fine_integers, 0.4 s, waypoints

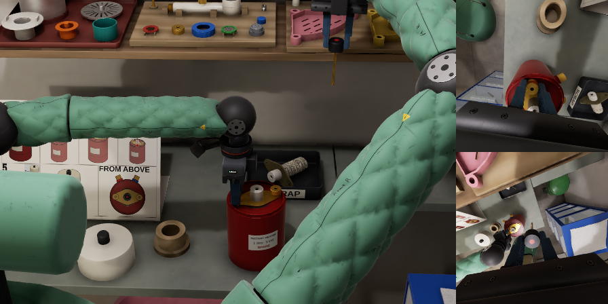R 879 -375 526, 0 1 -100, 0 -100 -1, 30. L 768 -179 186, 0 0 -100, 100 5 0, 23. Camera -481 -396 1182, 81 15 -57, 17 -98 -2
87923,-37463,52583,-31348,24,38,3044,76789,-17949,18567,21678,22716,-1,2336

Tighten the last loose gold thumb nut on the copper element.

87936,-37466,52582,-31343,12,38,0,76699,-17977,18608,29432,10987,-20,33
